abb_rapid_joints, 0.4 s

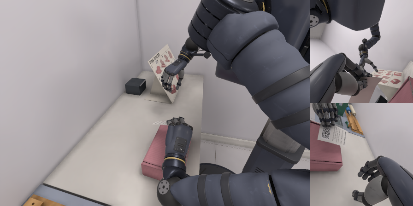R joints 76 25 -103 122 53 -40 23, 326 84 192, 1 11 -99, 8 99 11, 34, tips 15 23 124, 21 71 125, 4 72 125, -13 72 122, -28 74 109. L joints -61 7 30 109 140 -90 -145, 145 243 167, 74 -56 -37, -2 53 -85, 0, tips 15 -40 124, 20 -52 126, 4 -51 124, -12 -48 122, -27 -49 109. Torso joints 784. Base. Camera -113 552 543, 65 -51 -56, -64 -77 -4
T_ROB_R: MoveAbsJ [76.0,25.0,-102.6,122.3,53.2,-40.1,23.4], vmax, fine, tool0;
T_ROB_R: g_MoveTo 33.8;
T_ROB_R: Set_thumb [15.2,22.6,124.5];
T_ROB_R: Set_index [21.0,71.1,125.2];
T_ROB_R: Set_middle [4.4,71.7,125.4];
T_ROB_R: Set_ring [-12.8,72.4,121.8];
T_ROB_R: Set_little [-27.5,74.1,109.2];
T_ROB_L: MoveAbsJ [-60.9,7.4,30.4,109.4,140.5,-89.9,-145.4], vmax, fine, tool0;
T_ROB_L: g_MoveTo 0.0;
T_ROB_L: Set_thumb [15.0,-40.2,124.3];
T_ROB_L: Set_index [20.4,-51.9,125.5];
T_ROB_L: Set_middle [4.3,-51.0,124.4];
T_ROB_L: Set_ring [-12.5,-48.5,121.8];
T_ROB_L: Set_little [-27.4,-48.6,108.9];
Set_torso [784.1];
Set_base [0.0,0.0,0.0];

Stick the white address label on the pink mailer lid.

T_ROB_R: MoveAbsJ [73.6,10.5,-107.1,111.2,58.6,-33.6,11.9], vmax, fine, tool0;
T_ROB_R: g_MoveTo 33.6;
T_ROB_R: Set_thumb [15.3,22.7,124.5];
T_ROB_R: Set_index [21.0,72.0,125.5];
T_ROB_R: Set_ring [-12.9,72.3,121.8];
T_ROB_R: Set_little [-27.6,74.6,109.2];
T_ROB_L: MoveAbsJ [-59.5,7.1,29.4,103.7,138.6,-93.4,-149.2], vmax, fine, tool0;
T_ROB_L: Set_thumb [16.0,-50.9,120.2];
T_ROB_L: Set_index [20.3,-44.8,122.9];
T_ROB_L: Set_middle [4.7,-49.5,123.8];
T_ROB_L: Set_ring [-12.8,-47.3,121.4];
T_ROB_L: Set_little [-27.5,-48.5,108.9];
